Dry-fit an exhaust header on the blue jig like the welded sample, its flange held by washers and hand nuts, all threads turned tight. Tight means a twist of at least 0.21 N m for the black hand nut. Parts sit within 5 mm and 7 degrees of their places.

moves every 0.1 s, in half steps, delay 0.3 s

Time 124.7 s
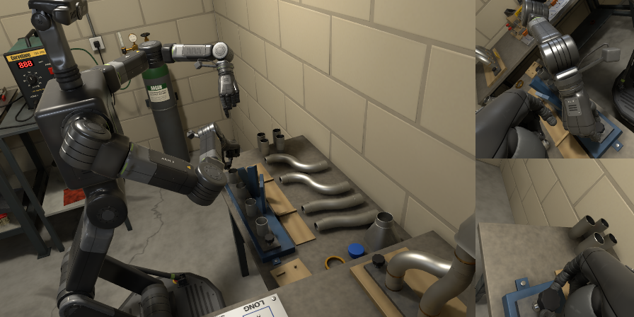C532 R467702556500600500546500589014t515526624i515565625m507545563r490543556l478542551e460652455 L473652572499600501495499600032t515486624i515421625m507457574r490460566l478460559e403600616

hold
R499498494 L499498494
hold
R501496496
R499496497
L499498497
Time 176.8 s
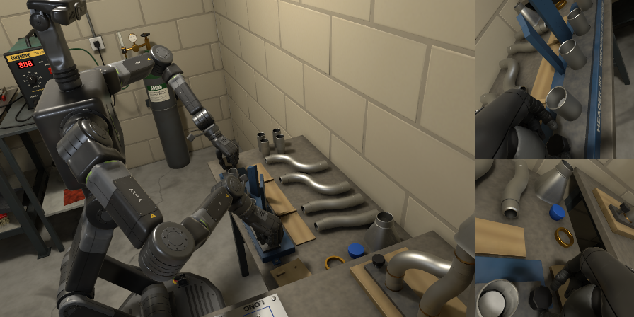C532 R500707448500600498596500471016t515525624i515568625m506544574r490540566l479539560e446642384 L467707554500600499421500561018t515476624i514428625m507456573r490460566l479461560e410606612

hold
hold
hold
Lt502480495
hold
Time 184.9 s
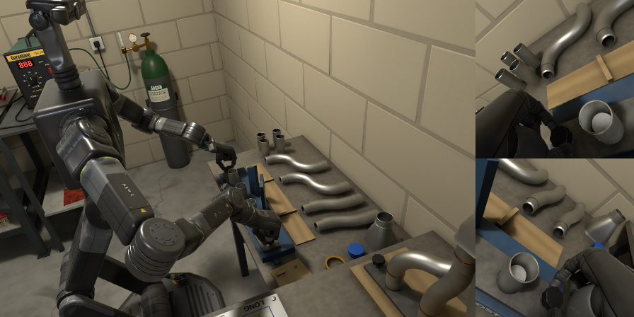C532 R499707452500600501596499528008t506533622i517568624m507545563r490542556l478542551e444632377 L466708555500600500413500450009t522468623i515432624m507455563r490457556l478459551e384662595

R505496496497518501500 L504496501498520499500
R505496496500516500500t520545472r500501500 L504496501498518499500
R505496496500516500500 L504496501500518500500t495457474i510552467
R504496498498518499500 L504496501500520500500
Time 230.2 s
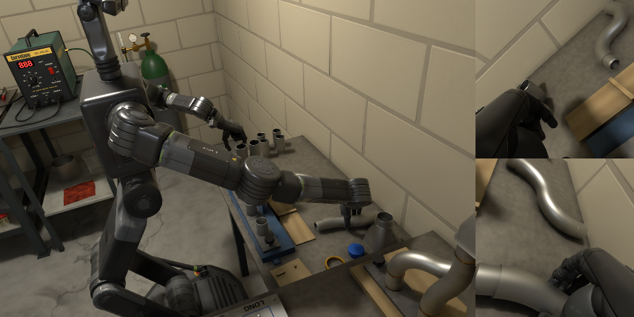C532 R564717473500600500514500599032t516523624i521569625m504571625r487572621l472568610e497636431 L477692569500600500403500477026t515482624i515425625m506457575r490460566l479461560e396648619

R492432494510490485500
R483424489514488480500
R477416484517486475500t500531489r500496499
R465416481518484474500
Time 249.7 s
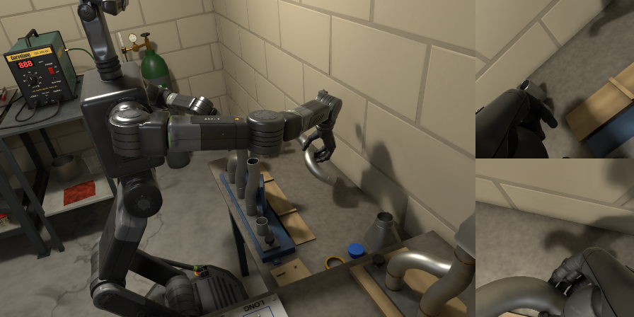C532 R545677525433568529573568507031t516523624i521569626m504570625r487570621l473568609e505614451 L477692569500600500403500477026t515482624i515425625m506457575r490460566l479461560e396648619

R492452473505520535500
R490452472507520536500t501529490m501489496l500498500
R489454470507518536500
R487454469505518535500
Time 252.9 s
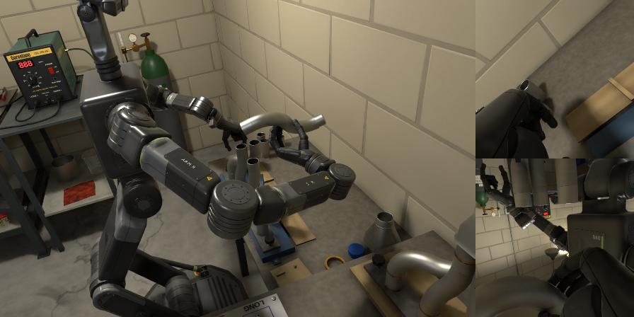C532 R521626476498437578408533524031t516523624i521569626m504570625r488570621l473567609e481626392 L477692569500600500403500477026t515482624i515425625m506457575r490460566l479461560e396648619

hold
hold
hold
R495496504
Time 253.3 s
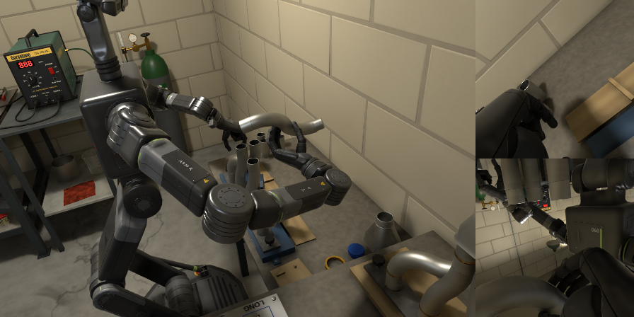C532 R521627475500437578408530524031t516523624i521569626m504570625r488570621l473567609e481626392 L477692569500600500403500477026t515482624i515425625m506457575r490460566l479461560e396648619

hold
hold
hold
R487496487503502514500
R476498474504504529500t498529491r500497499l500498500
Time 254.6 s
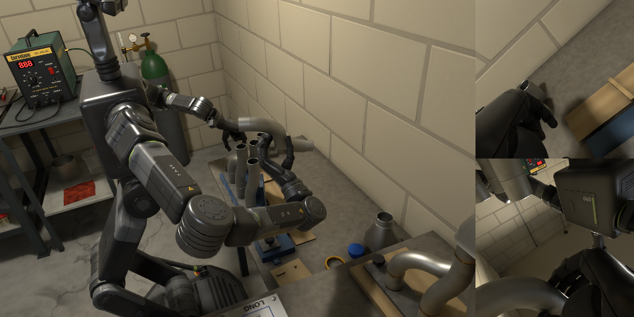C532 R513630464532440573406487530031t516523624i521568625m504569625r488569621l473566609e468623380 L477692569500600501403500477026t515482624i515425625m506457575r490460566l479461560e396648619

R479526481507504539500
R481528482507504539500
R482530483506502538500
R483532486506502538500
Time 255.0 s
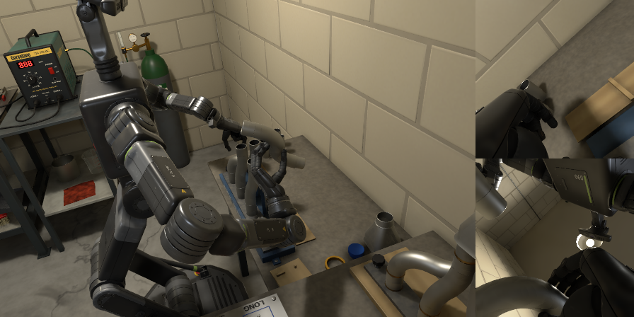C532 R510636459549448570414461532031t516522624i522568625m504569625r488569621l473566609e463621377 L477692569500600501403500477026t515482624i515425625m506457575r490460566l479461560e396648619

R485532487507502539500
R486532488507504539500
R487532491506504538500
R488534492506504538500
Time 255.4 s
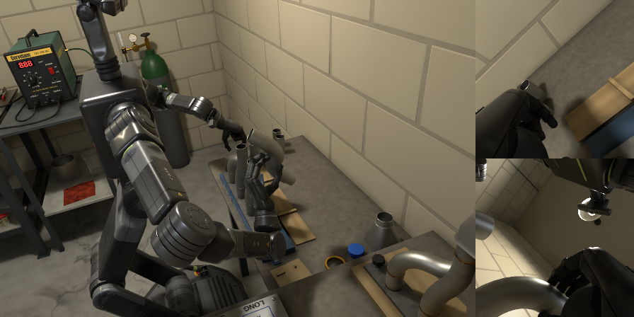C532 R507644456563460567428438531031t516522624i522568625m504569625r488569621l473566609e460621375 L477692569500600501403500477026t515482624i515425625m506457575r490460566l479461560e396648619

R490534493507502539500
R493534495507502539500
R493536495507502539500
R493536495507504539500
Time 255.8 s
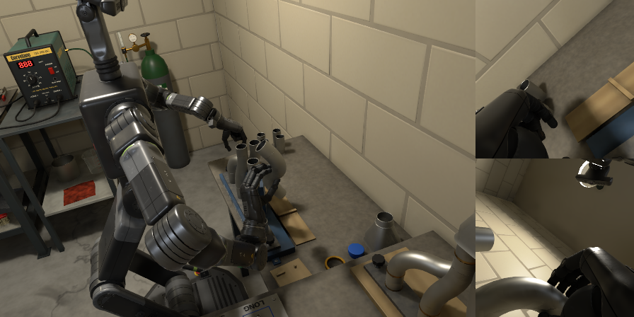C532 R505652453574476563448420529031t516522624i522568625m504569625r488569621l473566609e458622374 L477692569500600501403500477026t515482624i515425625m506457575r490460566l479461560e396648619

R494536498507504539500
R496536499507504539500
R496536499507502536500
R497534498507502536500
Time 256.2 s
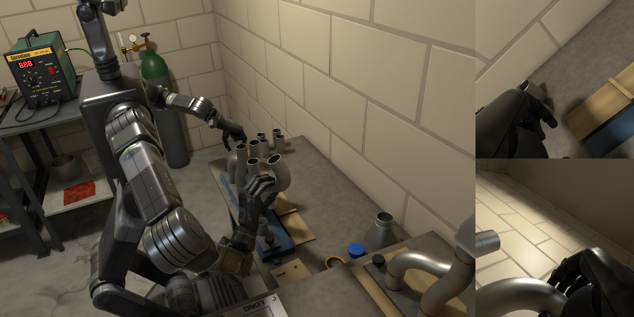C532 R504660452579494561473407526031t515522624i522568625m504568625r488569621l473566609e456624374 L477692569500600501403500477026t515482624i515425625m506457575r490460566l479461560e396648619

R498530499506502531500
R499526502505502528500e503502502
R499524502504502522500
R501518503504502519500
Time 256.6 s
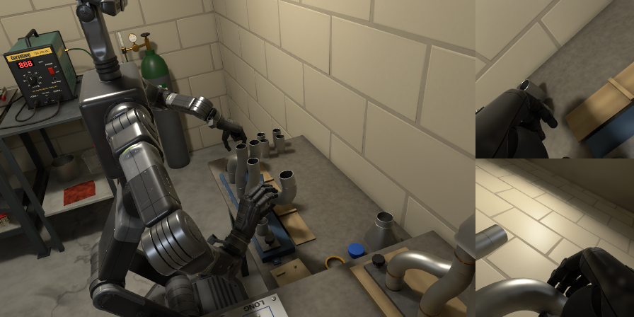C532 R504668451579511560497402521031t515522624i522567625m504568625r488569621l473566609e455625374 L477692569500600501403500477026t515482624i515425625m506457575r490460566l479461560e396648619

R501510503501502513500
R499502502
Rt501531490i499485496l501499500
hold
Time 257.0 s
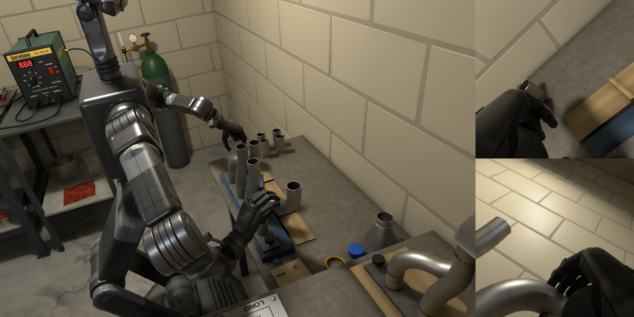C532 R504673452578520559511402519031t515522624i522567625m504568625r488569621l473566609e456625374 L477692569500600501403500477026t515482624i515425625m506457575r490460566l479461560e396648619

hold
hold
hold
R503496502
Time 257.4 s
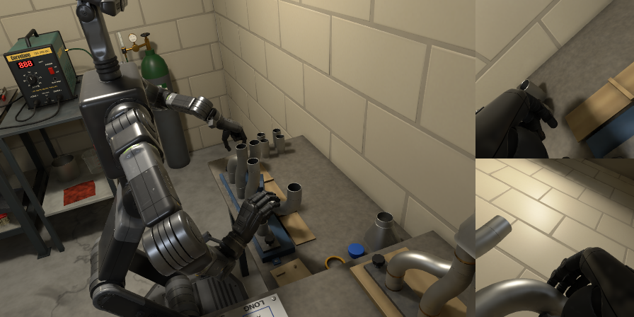C532 R504673451578521559512403519031t515522624i522567626m504568625r488569621l474565609e456625374 L477692569500600501403500477026t515482624i515425625m506457575r490460566l479461560e396648619

Rt502531490l499500500
R502496504
hold
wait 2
R500498500
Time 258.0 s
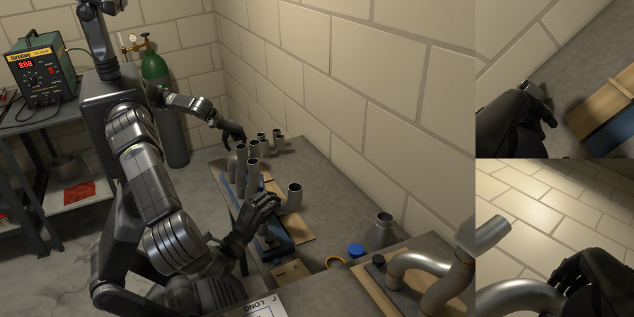C532 R504673452578521559511403519031t515522624i522567626m504568625r488569621l474565609e456625374 L477692569500600501403500477026t515482624i515425625m506457575r490460566l479461560e396648619

R500500500
R500504500498504496500
R499506502496506495500
R500506500496506495500
R500504500498504496500t502532490r499497499l499499500
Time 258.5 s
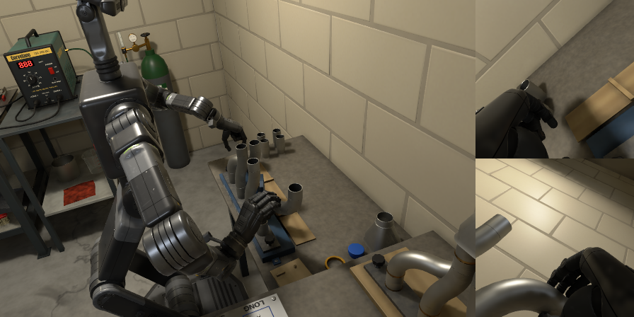C532 R504674451579520558511402519031t515522624i522567626m504568625r488569621l474565609e456626374 L477692569500600501403500477026t515482624i515425625m506457575r490460566l479461560e396648619

R500506500498504496500
R501508503
R501508503
R499508502
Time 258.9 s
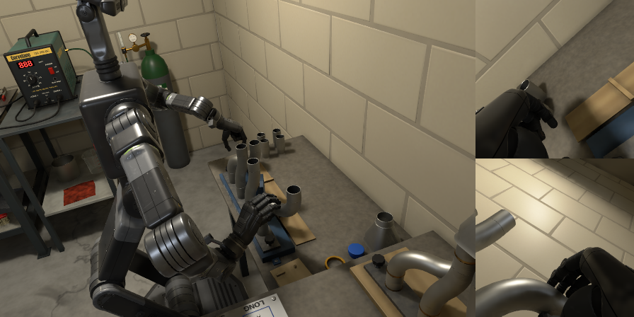C532 R504676451581519555509403521031t516521624i522567626m504568625r487568621l473565609e456628375 L477692569500600501403500477026t515482624i515425625m506457575r490460566l479461560e396648619

R499508502
R499510502m500492497r501499500l500498500
R498508503
R498508503
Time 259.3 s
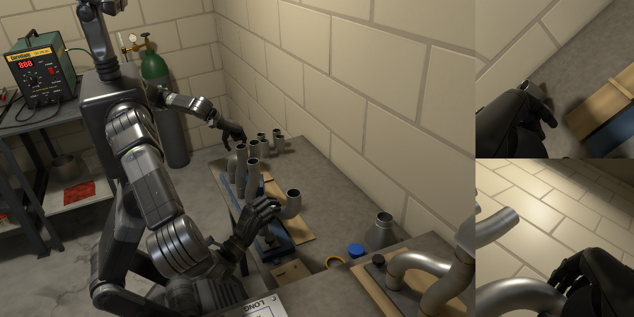C532 R504678451581519555508403521031t516521625i522567626m504568625r487568621l473565609e456630376 L477692569500600501403500477026t515482624i515425625m506457575r490460566l479461560e396648619

R498508503
R498510503
R498510503
R499510504
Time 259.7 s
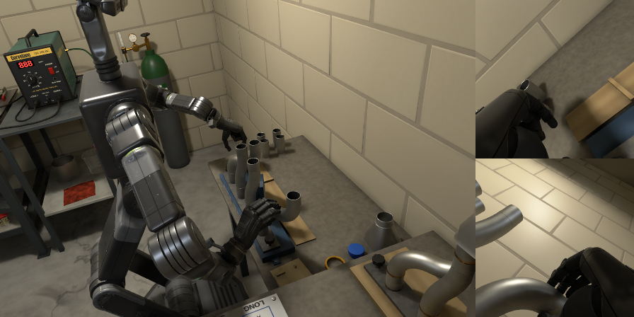C532 R504680451582519555508403521031t516521625i522567626m504568625r488568621l473564610e456632377 L477692569500600501403500477026t515482624i515425625m506457575r490460566l479461560e396648619

R499506504
hold
hold
R499500502t500525493i499488497m501494498l500499500 L500480500498506499500t500503500i500497500
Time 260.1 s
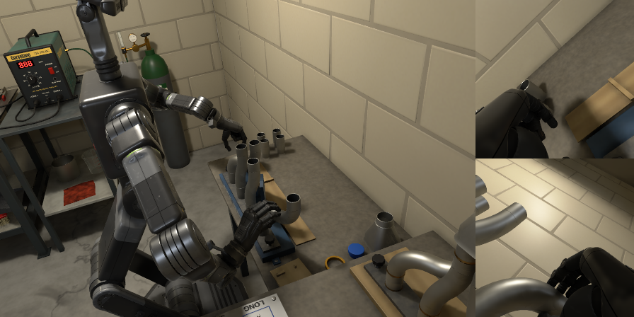C532 R504683452582519555508403521031t516521625i522567626m504568625r488568621l473565610e456634378 L477692569500600501403500477026t515482624i515425625m506457575r490460566l479461560e396648619

Rt500508498i500496499m500498499r500499500 L499458497498512499500t500507500i500493500
Rt500499500i500501500m500501500r500501500l500501500 L501434491498520499500
R496498499t500499500r500502500l500502500 L501424484499526497500
R486496493t500498500i500502500m500502500r500503500l500503500 L503416471499532497500
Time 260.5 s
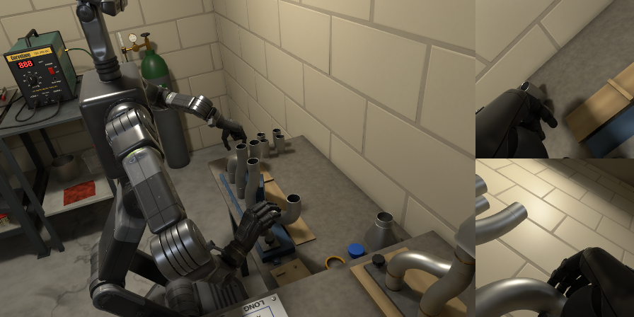C532 R504683452582519555508403521032t516521624i521568626m504569625r488568621l473565610e456634378 L477688568501600500402501481030t515484624i515422625m506457575r490460566l479461560e396646620

R476492486t501499500i500502500m500503500r500503500l500503500 L504416459498536499500
R469490479t500496500i500507500m500506500r500506500l500507500 L507420447498538499500
R467492477t500494500i500510500m500509500r500509500l500514500 L510428439497540501500
R477494484t500496500r500507500l499513500 L511436435497540501500
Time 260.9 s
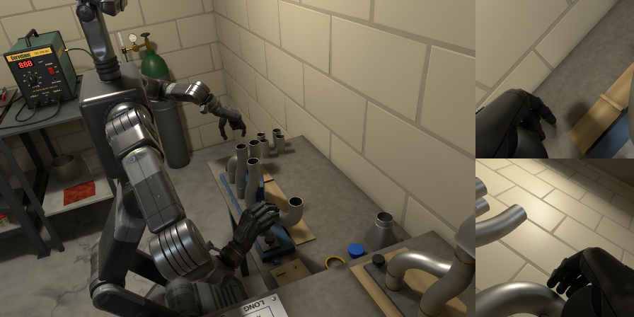C532 R502682450581519555508403521037t515518624i522570626m504571625r488571621l473567610e455633377 L477672563502600499400502501036t515489624i515418625m506457575r490460566l479461560e401641623

Rt500498500 L514444434497540501500
Ri499501500 L515452432496540502500
L516460431497540505500
R501498503t500501500 L516464431497540505500
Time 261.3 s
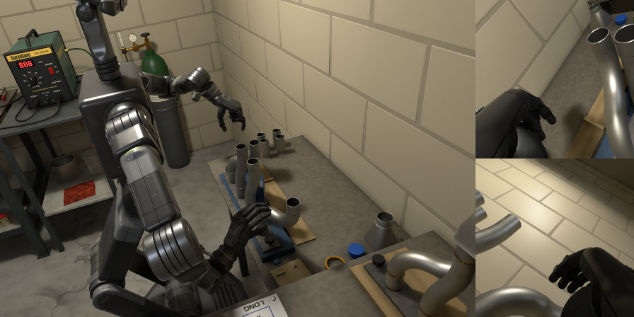C532 R497681447581519555508403521051t515514625i522580626m504579625r488579621l473581610e454630375 L479659550502600498404503528036t515489624i515418625m506457575r490460566l479461560e415639621

L517466432496540502500
L517470432495540504500
L517474432495540504500
L517478432495540507500
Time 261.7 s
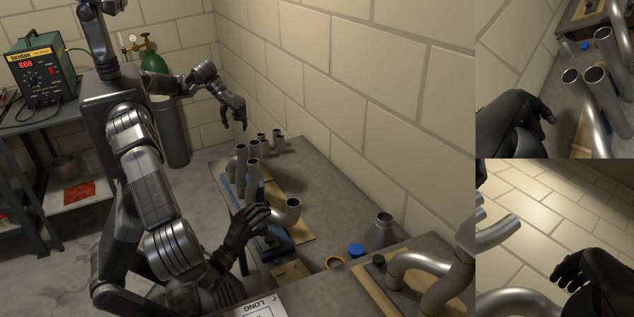C532 R497681447582519555508403521051t515514625i521580626m504579625r488579621l473582610e454630375 L482652536498600496416501554036t515489624i515418625m506457575r490460566l479461560e429638614

L519482433495538507500
L520484431495538507500
L520486431495538507500
L522488433495540507500
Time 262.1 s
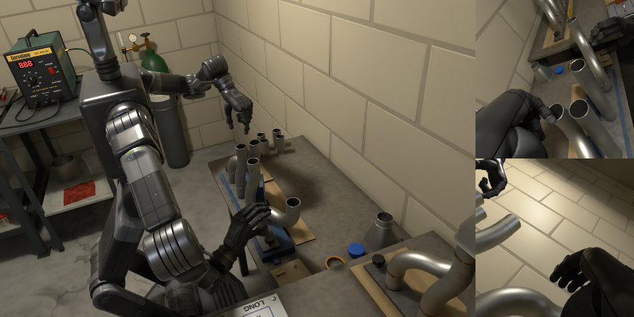C532 R497681447582519555508403521050t515514625i521580626m504579625r488579621l473582610e454630375 L485647521493600494434499575036t515489624i515418625m506457575r490460566l479461560e443636605

L522492433495540507500
L523494431495538507500
L523498431494538508500
L522502433496536509500
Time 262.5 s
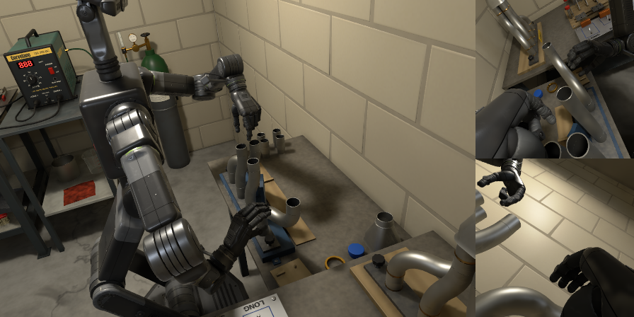C532 R497681447582519555508403521050t515514625i521580626m504579625r488579621l473582610e454630375 L490645507486599495457499590036t515489624i515418625m506457575r490460566l479461560e454634592

L521504434497534508500
L519506440495530507500
L514512451497526505500e524480444
L508518467497522505500e518478464
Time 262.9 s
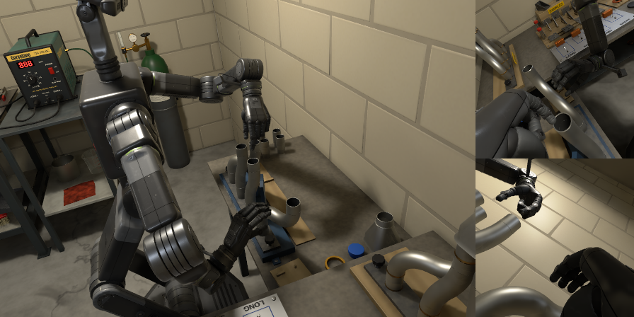C532 R497681447582519555509403521050t515514625i521580626m504579625r488579621l473582610e454630375 L494646493479598497481499598036t515489624i515418625m506457575r490460566l479461560e462631577

L505516479498516503500e511482476
L501512491e506492487
hold
hold
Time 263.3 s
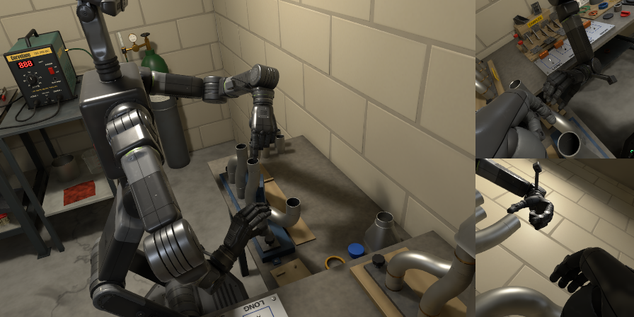C532 R497681447582519555508403521050t515514625i521580626m504579625r488579621l473582610e454630375 L496649485474597499497501600036t515489624i515418625m506457575r490460566l479461560e466628568

hold
hold
hold
L499498504
hold
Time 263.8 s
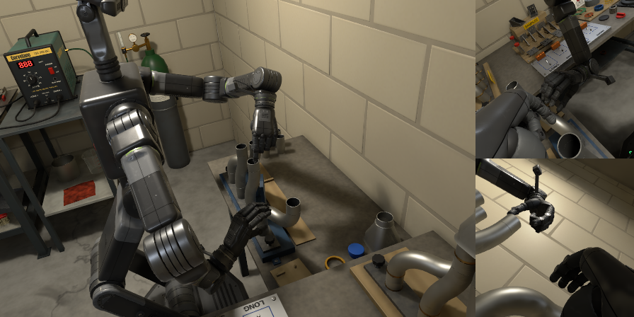C532 R497681447581519555508403521050t515514625i521580626m504579625r488579621l473582610e454630375 L497649485474597498497501600036t515489624i515418625m506457575r490460566l479461560e466627568

R497498501 L499498504
hold
hold
hold
hold
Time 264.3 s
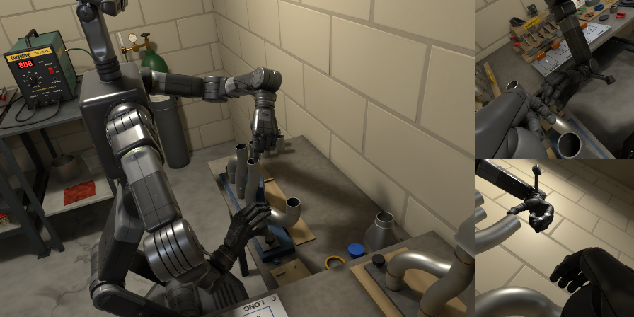C532 R497681447581519555508403521050t515514625i521580626m504579625r488579621l473582610e454630375 L497649485474597498497501600036t515489624i515418625m506457575r490460566l479461560e466628568

Rt500497500i500504500m500495498r500499500
Rt499489501i498512501m501482489r500487496l500496500
Rt500480500i496521499m502470471r501467478l504472491
Rt500478498i495521497m502470458r502464458l507457470
Rt500484497m502484464r502477454l505465454
Rt500491498m502494479r501492470l502485461
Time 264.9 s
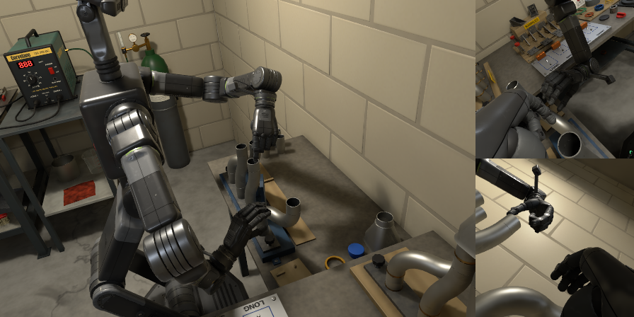C532 R497681447581519555508403521057t515504625i519592627m504561613r488564615l474573609e454630375 L497649485474597498497501600036t515489624i515418625m506457575r490460566l479461560e466628568

Rm500499491r501499489l500498481
Ri500501500r500500498
Rr500500498l501500498
hold
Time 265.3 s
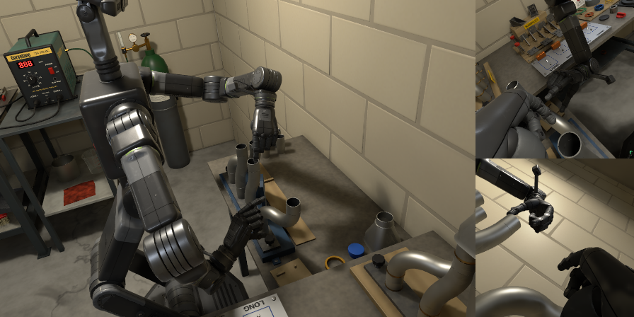C532 R497681447581519555508403521072t515487623i515605623m507544576r490540570l478538563e454630375 L497649485474597498497501600036t515489624i515418625m506457575r490460566l479461560e466628568

Rr500500498
Rr500500498l500501499
Rr500500498
Rr500500498
Rl500500499
L496506502
L493518503t500497500i500501500e499504502
L492528502t500494500i500505500e495506507
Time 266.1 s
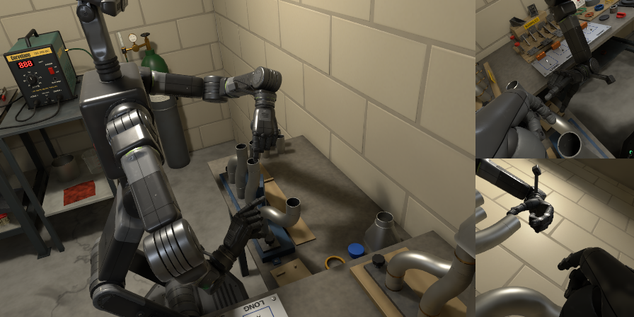C532 R497681447581519555508403521072t515487623i515606623m506543575r490540566l479539560e454630375 L497649485474597498497501600036t515489624i515418625m506457575r490460566l479461560e466627568

L490530500t500494500
L490528500500500500500i500505500
L492524502t500496500i500505500
L496514502
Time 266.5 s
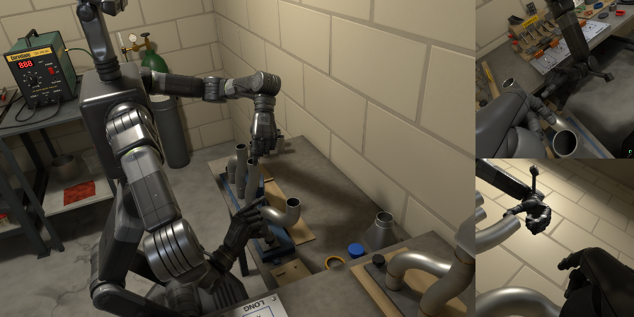C532 R497681447581519555508403521072t515487623i515606623m506543575r490540566l479539559e454630375 L495654485474597498497501600030t515484624i515422625m506457575r490460566l479461560e465629570

L498506503t500497500i500504500
Lt500497500i500504500
Lt500497500i500504500
Lt500496500i500501500
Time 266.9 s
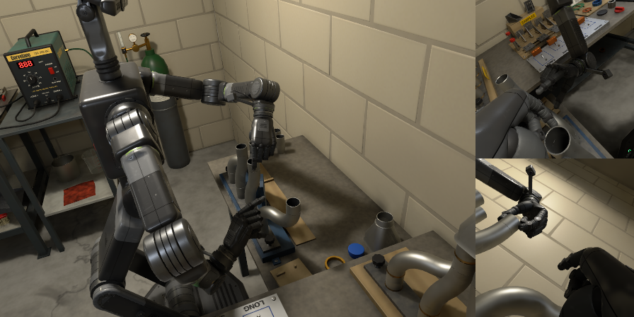C532 R497681447581519555508403521072t515487623i515606623m506543575r490540566l479539559e454630375 L495658485474597499497501600024t515480624i515426625m506457575r490460566l479461560e464631570

Lt500496500i500499500
L499498502500496500500t501495499i501506499m500500499
L499498504500490500500t501486497i502517497m500500497r500500497l500499498
L501498506500484500500t502478494i503526493l501500497
L502498508500480500500t502476493i503525492m500500497r500500497
L503500509500474500500t502474492i503525492m500500497r500500497l501499497
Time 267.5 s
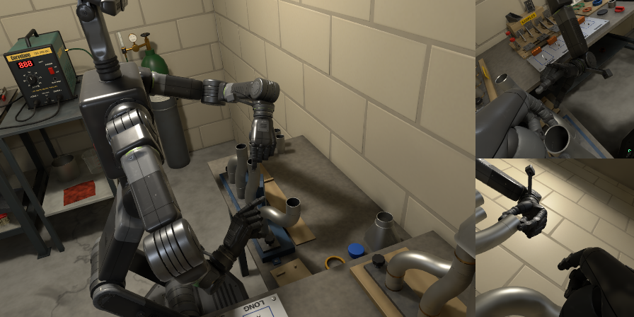C532 R497681447581519555508403521072t515487623i515606623m506543575r490540566l479539559e454630375 L495658485474597498496501600020t515477624i516428625m506457574r490460566l479461560e464631571

L504500512500470500500m500500497r500500497l501500497
L504500512500466500500m500500497r500500497
L504500515500462500500t503475492m500500497r500500497l500500498
L503500514500460500500
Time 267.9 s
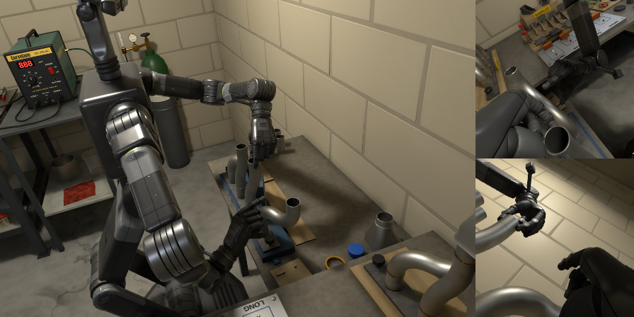C532 R497681447581519555508403521072t515487623i515606623m506543575r490540566l479539559e454630375 L495658486475597495480500598018t515476624i516430625m506457570r490460562l479461556e462633575

L501500516500462500500m500500497r500499498l500499498
L500500514500462500500
L500500514500462500500m500500497r500499498
L500500514500460500500m500499498l500499499e490500522
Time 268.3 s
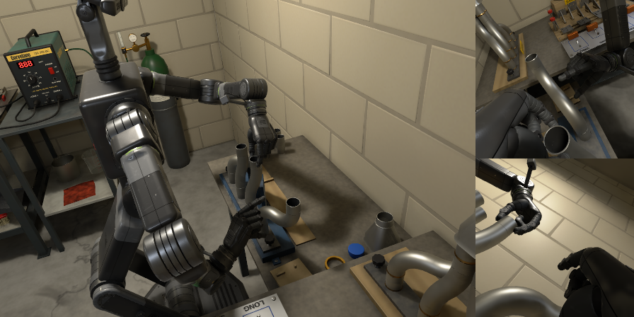C532 R497681447581519555508403521072t515487623i515606623m506543575r490540566l479539559e454630375 L496658488477597488456500590018t515476624i516430625m506457567r490460559l479461553e459634581

L499500516500460500500
L497500515500460500500m500498499r499499499
L497500515500462500500
L494500515500462500500r499498499l500499499
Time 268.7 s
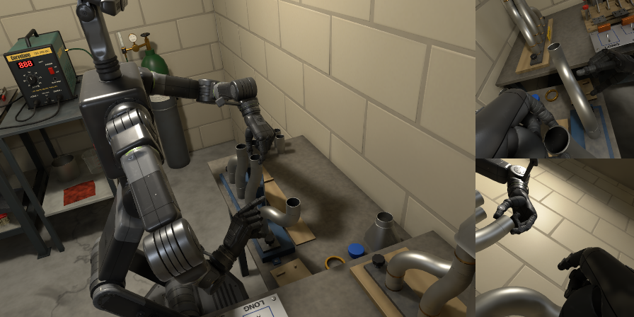C532 R497681447581519555508403521072t515487623i515606623m506543575r490540566l479539559e454630375 L497658491481597483433500575018t515476624i516430625m506456563r491459557l479459552e457635586

L494500515500460500500
L493500514499460502500
L493500514499460502500
L493500514500462500500
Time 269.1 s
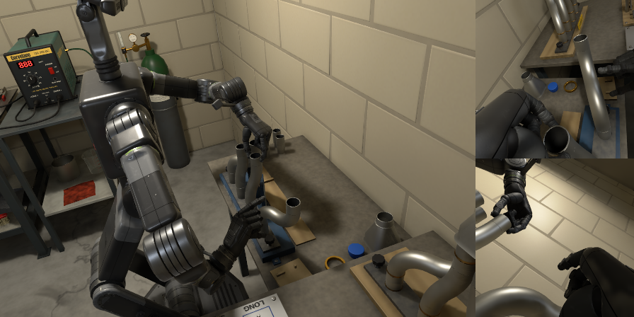C532 R497681447581519555508403521072t515487623i515606623m506543575r490540566l479539559e454630375 L496658493486597478416501554019t515476624i516430625m506455563r490458556l478458551e455637588

L492500512502462501500
L490500510502462501500
L490500510500460500500
L489500512500460500500e507506483
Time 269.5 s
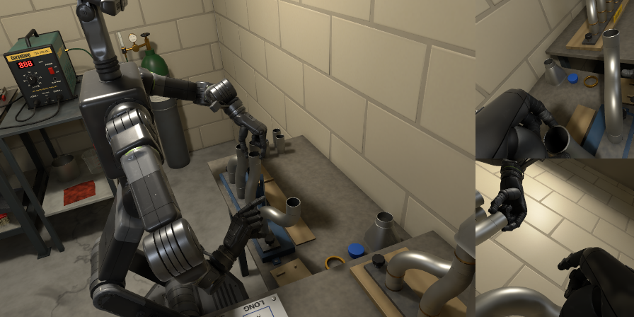C532 R497681447581519555508403521072t515487623i515606623m506543575r490540566l479539559e454630375 L495658496493596475404501530019t515476624i516430625m506454563r490457556l478458551e454639587

L488500511500462500500
L489500509500462500500
R501498503 L487500508500462500500e513500470
L487500508502460501500e520484475
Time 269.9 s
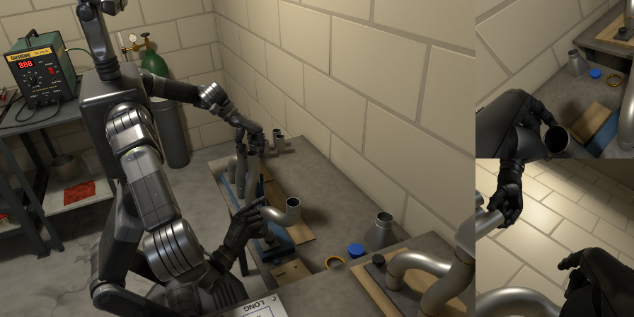C532 R497681447581519555508403521072t515487623i515606623m506543575r490540566l479539559e454630375 L494658498500596474400500502019t515476624i516430625m506454563r490457556l478458551e455641584

L488498507502460501500e526474476
L488500507500464500500e524472475
L489500505500466500500e524474475
L489500505500470500500e518482474
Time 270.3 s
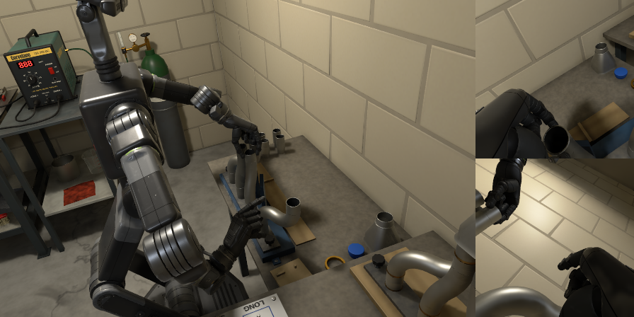C532 R497681447582519555508403521072t515487623i515606623m506543575r490540566l479539559e454630375 L491658499507597475403500475019t515476624i516430625m506454563r490457556l478458551e458639579

L491500503500474500500e516482477
L493500503500480500500e516474484
L494502501501486503500e520462489
L496502502501490503500
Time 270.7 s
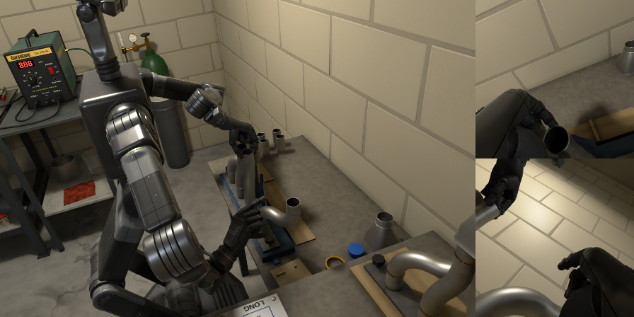C532 R497681447582519555508403521072t515487623i515606623m506543575r490540566l479539559e454630375 L490658500513596477411501454019t515476624i516430625m506454563r490457556l478458551e461635575

hold
L499500502500500500500
hold
hold
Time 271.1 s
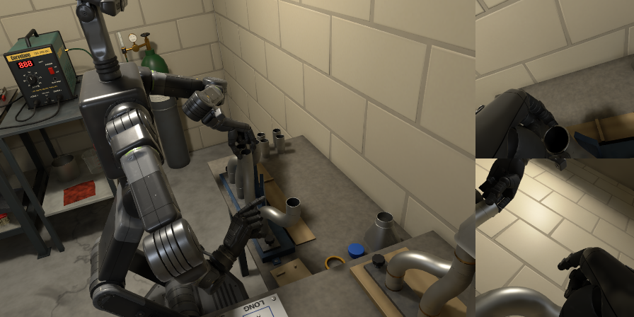C532 R497681447581519555508403521072t515487623i515606623m506543575r490540566l479539559e454630375 L489658500514597478416500446019t515476624i515430625m506454563r490457556l478458551e464630573

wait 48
Lt504475493
hold
hold
hold
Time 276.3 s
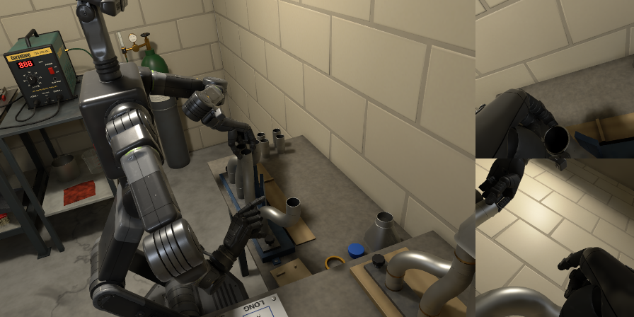C532 R497681447581519555508403521072t515487623i515606623m506543575r490540566l479539559e454630375 L489658500514597479416500446019t515476624i515430625m506454563r490457556l478458551e464630573

hold
hold
hold
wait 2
Lt501475492
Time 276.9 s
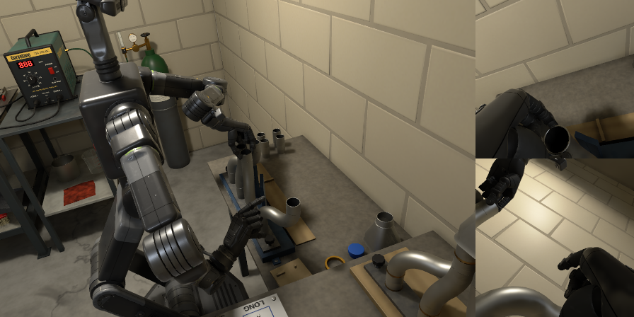C532 R497681447581519555508403521072t515487623i515606623m506543575r490540566l479539559e454630375 L489658500514597479416500446019t517476624i515430625m506454563r490457556l478458551e464630573

hold
hold
hold
hold
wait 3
